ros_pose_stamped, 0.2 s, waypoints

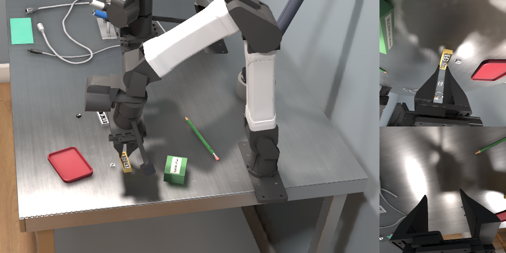R 269 1 102, -3 0 -100, -5 100 0, 75. L 369 251 23, 7 -45 -89, 99 13 1, 15. Camera 492 1324 939, -19 -77 -61, -98 17 9
right_pose: {position: {x: 0.2685, y: 0.0015, z: 0.1024}, orientation: {x: 0.025, y: -1.000, z: 0.001, w: 0.014}}
right_gripper: {position: 0.0750}
left_pose: {position: {x: 0.3694, y: 0.2508, z: 0.0227}, orientation: {x: 0.642, y: 0.730, z: -0.151, w: 0.180}}
left_gripper: {position: 0.0147}

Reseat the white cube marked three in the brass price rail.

right_pose: {position: {x: 0.2684, y: 0.0016, z: 0.1024}, orientation: {x: 0.025, y: -1.000, z: 0.001, w: 0.014}}
left_pose: {position: {x: 0.3693, y: 0.2506, z: 0.0227}, orientation: {x: 0.642, y: 0.730, z: -0.151, w: 0.180}}
left_gripper: {position: 0.0104}
